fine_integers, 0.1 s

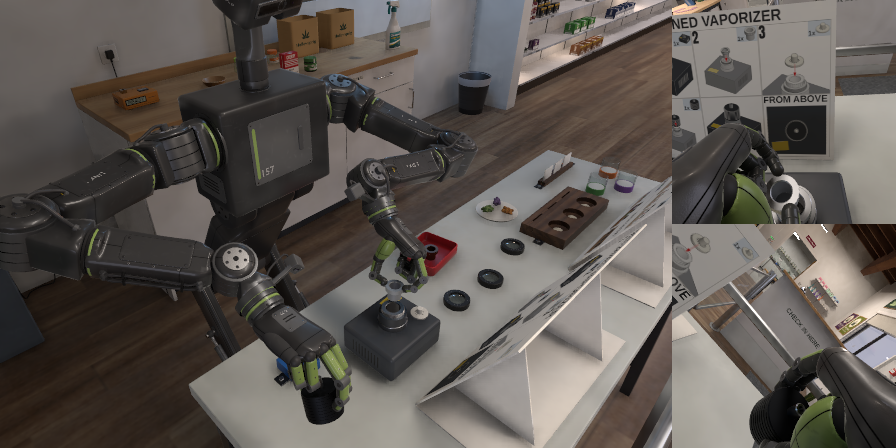R 541 -297 168, 44 -13 -89, 89 18 41, 46, tips 14 15 124, 23 75 126, 7 77 126, -10 43 56, -22 42 51. L 456 -37 144, 17 -47 -87, -94 -33 0, 18, tips 17 -22 107, 17 -66 109, 6 -45 62, -10 -43 56, -22 -42 50. Base. Camera 871 -567 734, -61 57 -55, 70 72 -3
54123,-29745,16766,17532,20483,2705,4569,1432,1513,12416,2328,7481,12557,706,7685,12578,-1012,4276,5574,-2187,4186,5088,45636,-3743,14383,22671,-16062,6073,1847,1698,-2208,10746,1720,-6626,10857,636,-4485,6239,-975,-4323,5562,-2181,-4199,5031,0,0,0

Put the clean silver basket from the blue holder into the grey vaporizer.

54123,-29752,16822,17531,20480,2711,3046,1637,4336,11801,2175,6247,12327,667,6187,12171,-1016,4265,5580,-2148,4185,5093,46020,-2931,14376,22694,-16062,6074,333,1616,-2539,10473,1873,-5736,10464,636,-4487,6230,-981,-4372,5540,-2120,-4118,5087,7,-13,-2
